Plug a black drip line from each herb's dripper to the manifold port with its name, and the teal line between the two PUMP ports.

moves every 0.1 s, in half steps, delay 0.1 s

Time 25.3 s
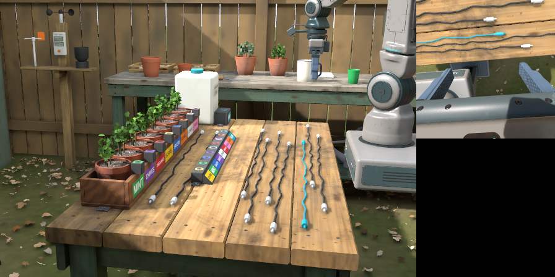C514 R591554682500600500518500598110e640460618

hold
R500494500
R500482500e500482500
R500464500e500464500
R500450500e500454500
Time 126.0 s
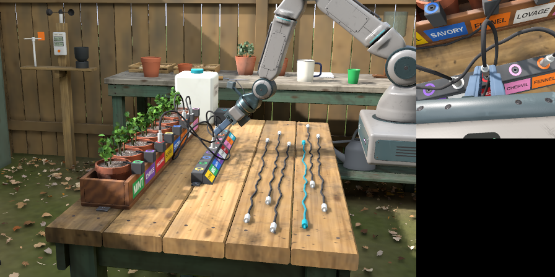C514 R506601668433570523533500594012e576478646

R500508500
R502516499500500503500
R502520499
R500518500
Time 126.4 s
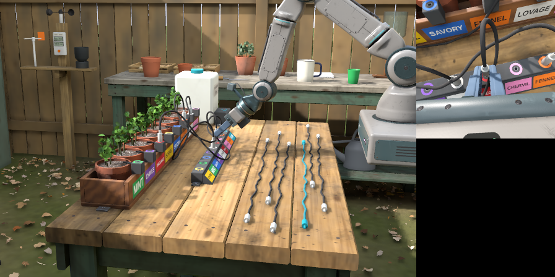C514 R506604668432570523533501594012e574480647

R500520500
R500522500500500497500
R502526499499500496500
R502530499498500494500
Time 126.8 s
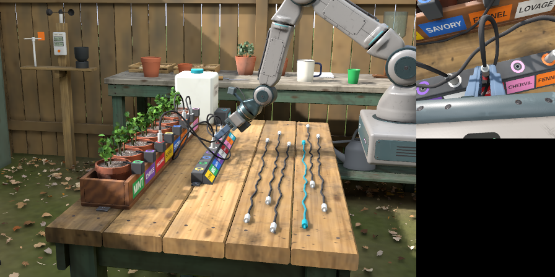C514 R506606668432569524533500594012e573482647

R502536499
R502542499497500492500
R502538499
R502534499
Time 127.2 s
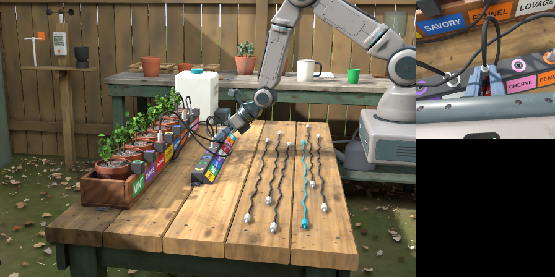C514 R506608668431569524533501594012e572484648

R502526499
R502516499498500494500
R500506500499500496500
R500500500499500498500
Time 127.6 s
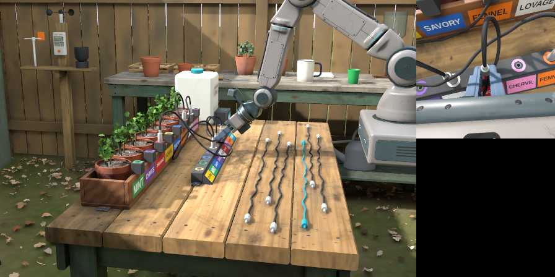C514 R506608668432569524533500594012e572484647

R500498500
hold
hold
R500498500500498500511
R500500500
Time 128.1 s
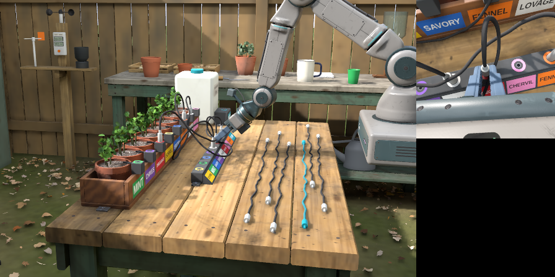C514 R506608668432570523533501594012e572483648

hold
hold
hold
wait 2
R514488495
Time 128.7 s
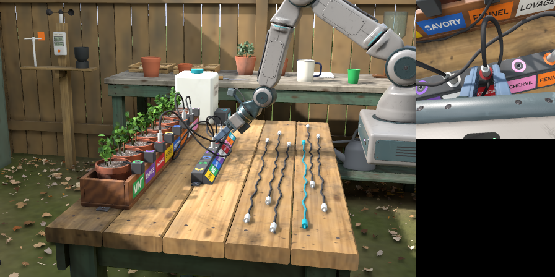C514 R506607668432570523532501595023e572483648

R529470489502500499500
R539444476
R541426465500502497500
R530416453497504490500
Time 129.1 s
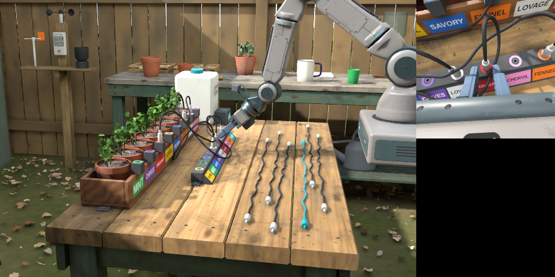C514 R511602666432570523532500595023e576477645

R517414445493508480500
R508424440489510471500
R508440440487514465500
R505460436485514466500
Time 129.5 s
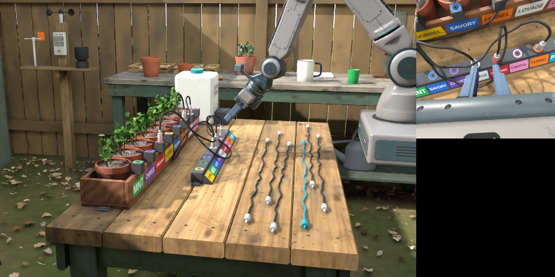C514 R516585655443578523537499593023e589461630

R502476429486514471500
R504488428486514471500
R504494422485516469500
R506496418483518470500
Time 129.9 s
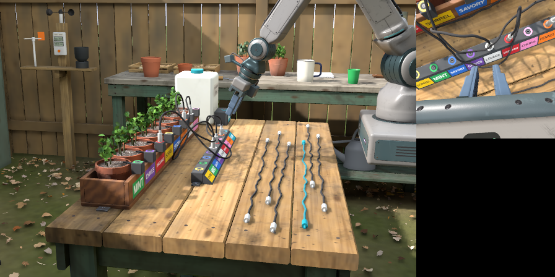C514 R517579639467593518547500588023e591461602

R508500414482518469500
R510500413480520470500
R507500412480520473500
R509500411480522473500
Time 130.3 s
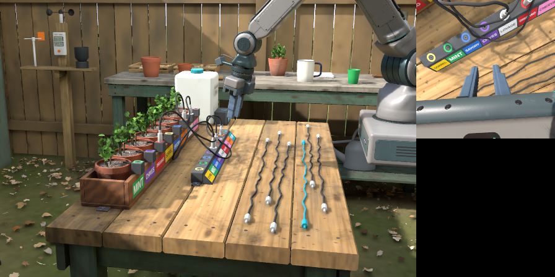C514 R519579621489599508559500581023e589465593

R509500411478522474500
R508500410477524475500
R506500411476524478500
R508500410477526479500
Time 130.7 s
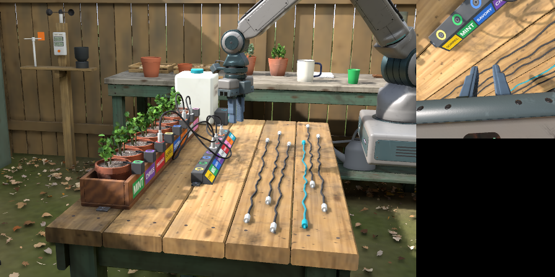C514 R520578605505600495570499572023e586468590

R508500410477526482500
R506500408475528483500e489514488
R505498409475528483500
R505498409475530486500
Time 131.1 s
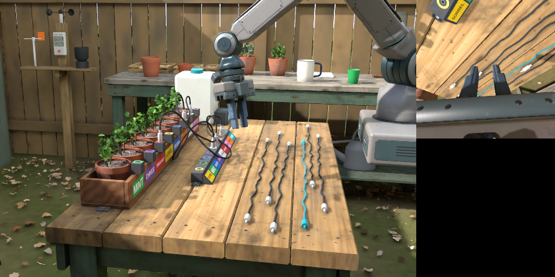C514 R522578586516596477582500557023e583472589

R506500408476532488500
R508500410477532489500
R506502411477532492500
R504516415478532494500
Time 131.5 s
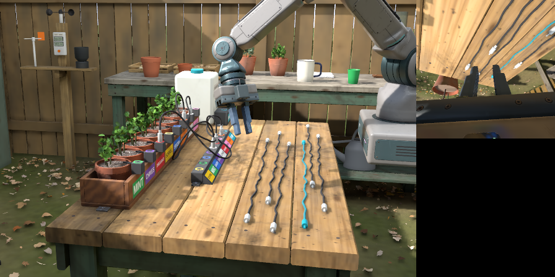C514 R523578565518588456593499536023e582473587

R504532422479534495500e495512486
R505550429480534497500e489520486
R504560438480536500500e483524490
R503566443480536500500e478528494
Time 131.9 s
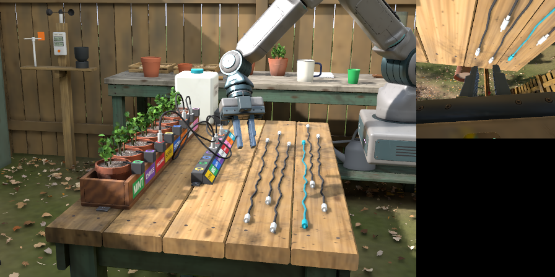C514 R524584551510581442599499515023e581475585

R502568446481536502500e477532492
R501574447486532501500e475540486
R501578447491526502500e472550479
R498570457494518502500e475550476
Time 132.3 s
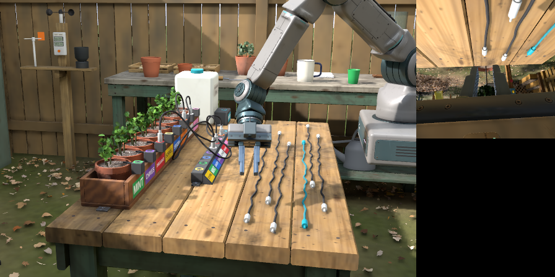C514 R525598539494573432600499491023e576482583

R497554470
R498530484
hold
hold
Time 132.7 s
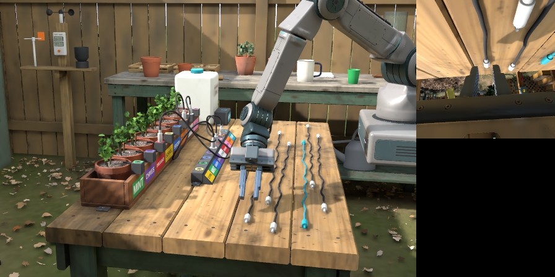C514 R524610532488571431598500483023e572491579

R500500500
R500500500
R499500496
R498504481
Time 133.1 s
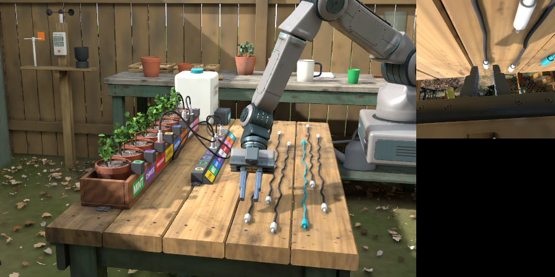C514 R524610532488571431598500483023e572491579

R495512464
R491520452498502501500
R491526452
R495528466
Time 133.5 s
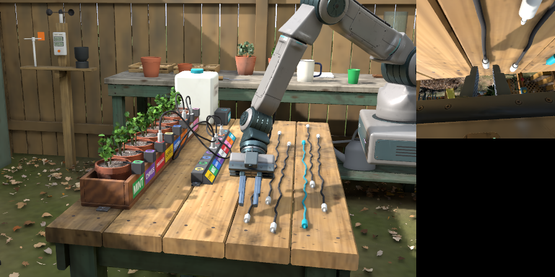C514 R523612525488571430598500482023e572494576

R498524481
R500514493
hold
R500500500
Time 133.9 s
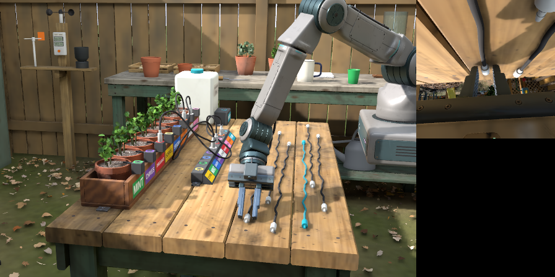C514 R523617520487571430598500482023e571499574

R500498500500500500477
hold
hold
hold
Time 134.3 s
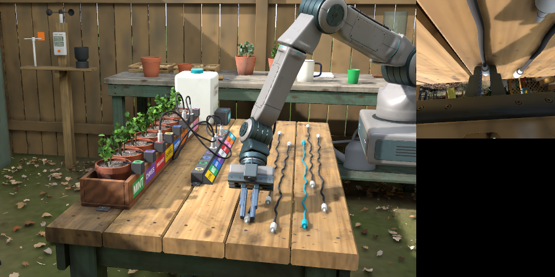C514 R523617520487571430598500482012e571499574

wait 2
R497482502
R494460505502498499500e514472502
R483438510509490498500e521460502
R474430515518482497500e525462497
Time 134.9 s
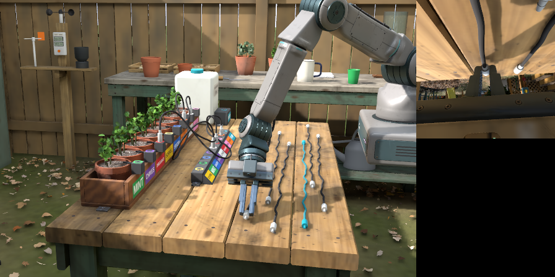C514 R522613521487571431598500482012e572496574

R466434518525476497500
R464442519528474497500
R466444518530472500500
R467446519528472501500
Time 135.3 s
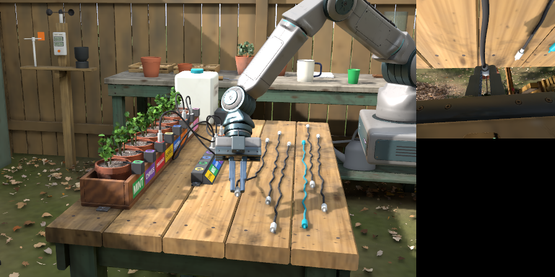C514 R516600524499581441600500498012e577490572

R468446517530472503500
R468448517528472504500
R466448515528472504500
R466448515526472505500
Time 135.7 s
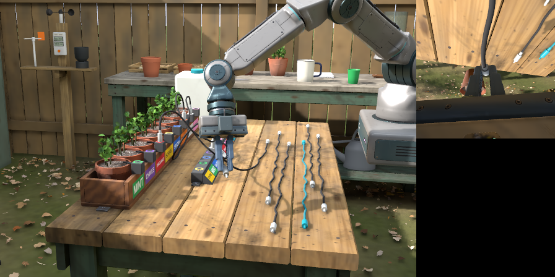C514 R508588528508592462598500520012e579493568

R468448514526472508500
R468446514527472510500
R468448514527472510500
R466450515527472513500
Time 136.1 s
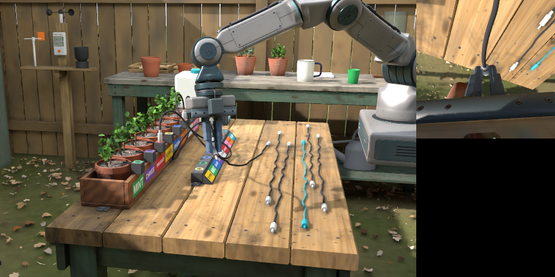C514 R502578530508597479593500537012e578496566

R464460519525472514500
R462466523524470515500
R457478527524470515500
R456486528522472516500
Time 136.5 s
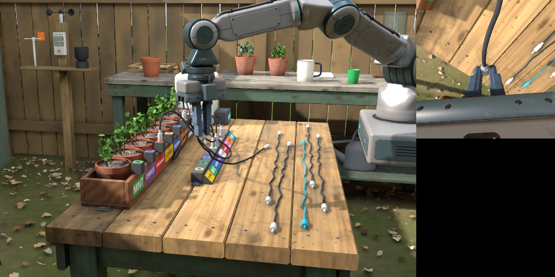C514 R495569534501600498583500555012e576500565

R455494526522472519500
R453496527520472520500
R452496526520472520500
R452496526518472521500
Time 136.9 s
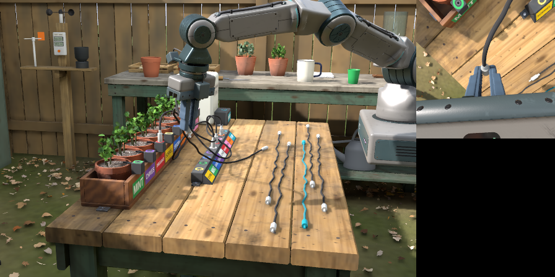C514 R484567540485598513569500573012e574505565

R451496524518472521500
R451496524518472524500e512500483
R449500525516472525500e517496482
R452504526513472525500e518490484
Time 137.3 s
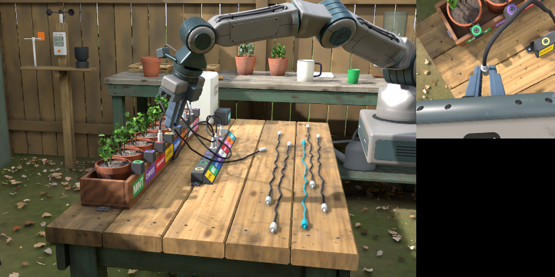C514 R475567545469593520555500584012e575506563

R456510525512472526500
R459522523512472526500
R464534519510472527500
R468542517509472526500
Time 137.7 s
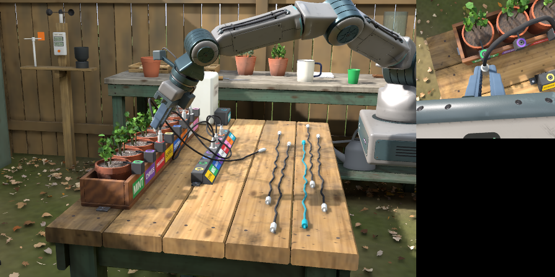C514 R465569550449584520537500593012e579504560

R465550516506474525500
R462556513505478521500
R464552512502488513500
R470536507
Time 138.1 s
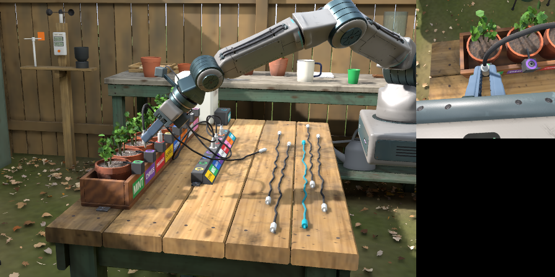C514 R458579553432573513520500598012e579506558

R482518503
R496506501500498500500
hold
R501498502
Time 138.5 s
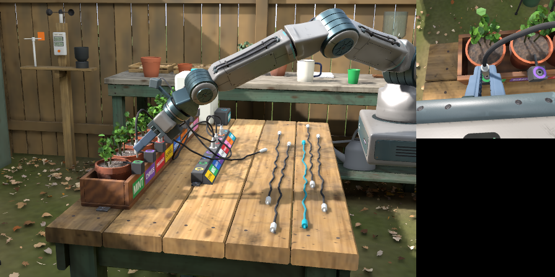C514 R454585554430571512517500599012e575511560

hold
hold
hold
R500506500502500503500
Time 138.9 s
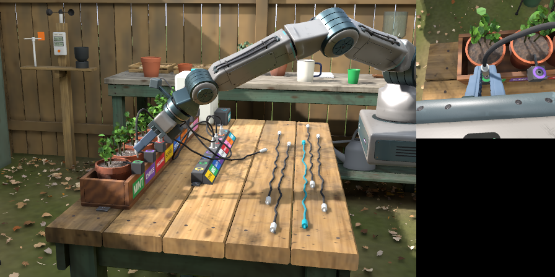C514 R454584554430571512517500599012e575511560

R500514500502500506500
R502518499
R502516499
R501518502
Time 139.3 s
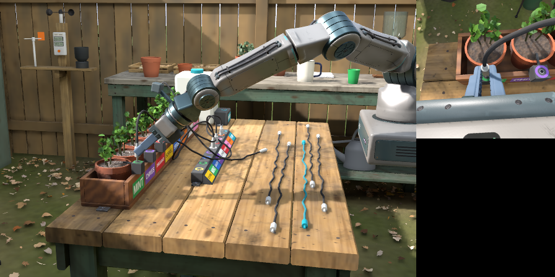C514 R454587554429569512517500599012e576513558

R501524502500500497500
R503536500501500494500
R503548500498500491500
R504552499498502491500
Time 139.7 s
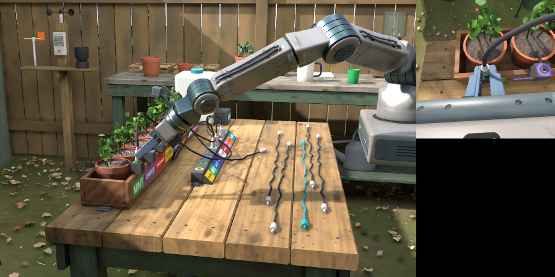C514 R454589554428569513517500599012e576515558

R504558499499502488500
R504552499
R504548499
R503534500501500492500
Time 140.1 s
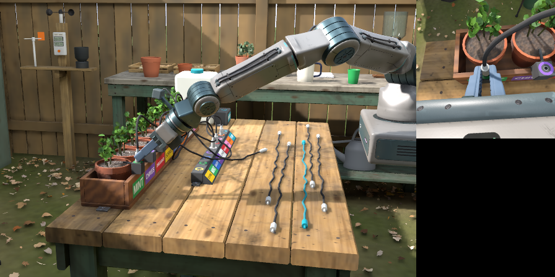C514 R454591554428569512517501598012e575517558

R501516502501500494500
R501504502502500496500
R500496500502500499500
R500494500
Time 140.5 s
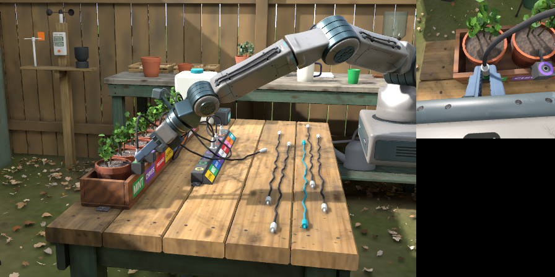C514 R454591554428569513517500598012e576515558

hold
hold
R502496499500500500511
R502498499
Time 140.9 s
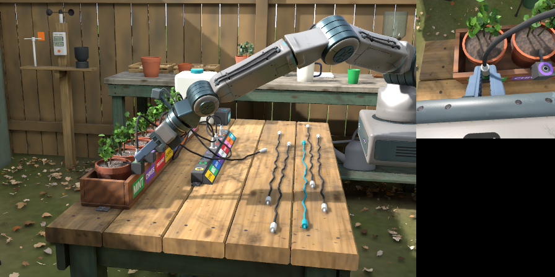C514 R454590554429569513517500598023e576515558

hold
hold
hold
hold
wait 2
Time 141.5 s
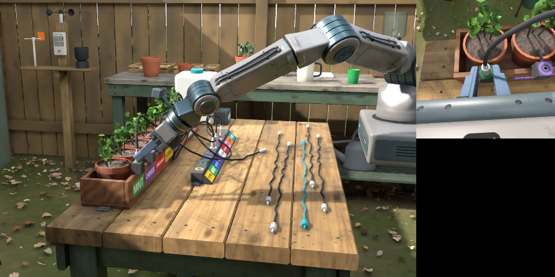C514 R454590554429569513517500598023e576515558

R513486498
R530470497
R547444500
R558430514499500498500
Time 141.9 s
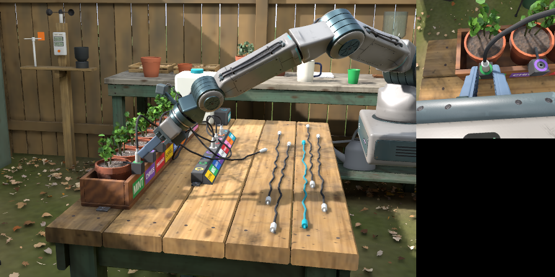C514 R459585553429569513517500599023e580508556

R560430540498496491500
R560446565497490482500
R558470581497484472500
R559490583496480468500
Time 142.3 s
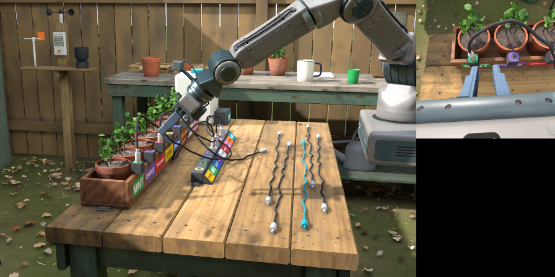C514 R470574562434574508513500599023e585490562

R559498583499478466500
R561500582499478466500
R561500582500478463500
R561500582500478463500
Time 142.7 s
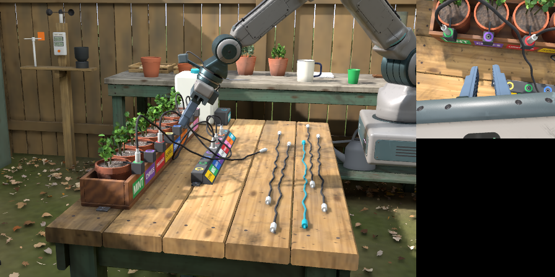C514 R484573581455589498495500600023e583471591

R559500583503478463500
R559500583504478465500e497484560
R559500583507478465500
R559500583507478465500
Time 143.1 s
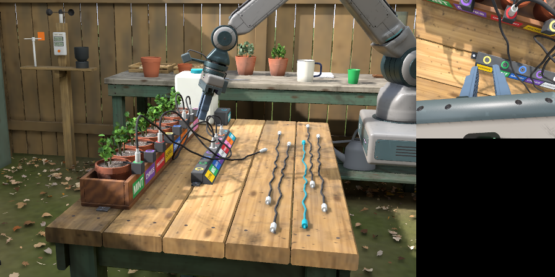C514 R496573598478598496479500598023e582467604

R559500583509478466500
R559498583511480467500
R560498580511480467500
R561498582512478466500
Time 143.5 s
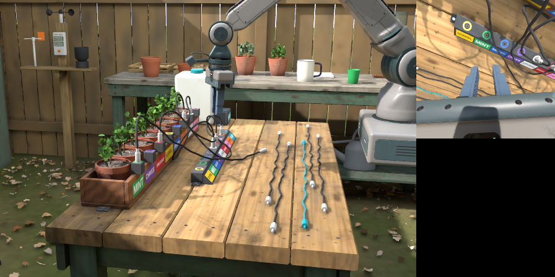C514 R509572614502600501464500593023e582467611

R559500583513478468500
R558502581515480469500
R557508580517480470500
R554520577517478470500
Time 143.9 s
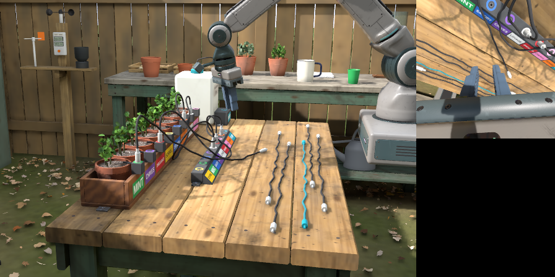C514 R521573632523597513450500587023e580468615

R548542569519478471500
R542560561521478472500
R537570553521478472500
R534574549523478473500
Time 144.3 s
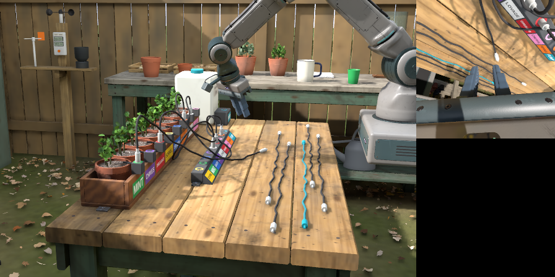C514 R530584645538587531437500578023e573476614

R535576551524478475500
R537576550522478476500
R536578548518482481500
R532578543515488486500e466566481
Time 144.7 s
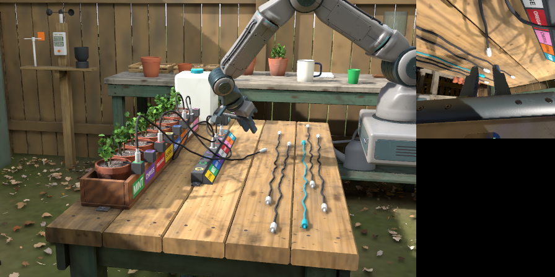C514 R536598654545575548427500569023e566486611

R525564534508494494500e474552489
R515544521
R508522511
hold
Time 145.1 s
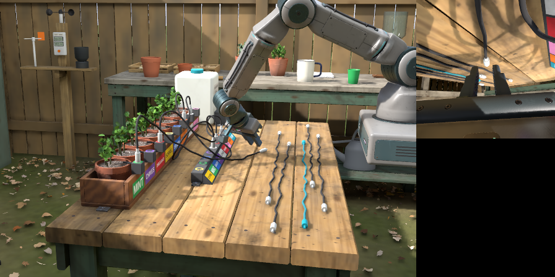C514 R541610660546571553425500566023e560496609

hold
hold
hold
R511504514
R523512528
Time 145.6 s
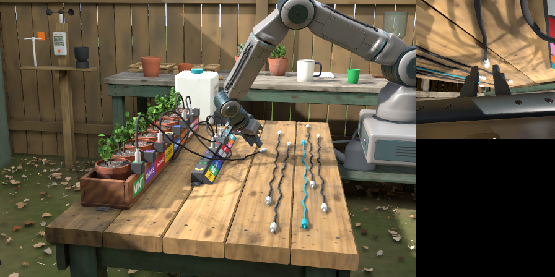C514 R541610661546571553425500566023e560497609

R530522537502500499500
R532528536
R525530527
R515526516
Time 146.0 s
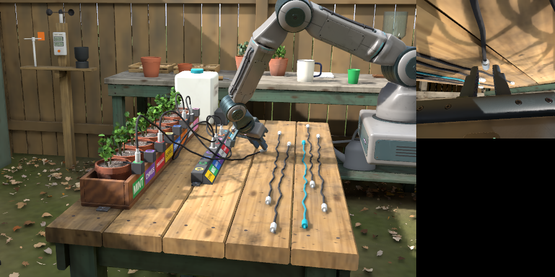C514 R547615667547570554425500566023e559499611

R506516508
hold
hold
R500500500500502500477
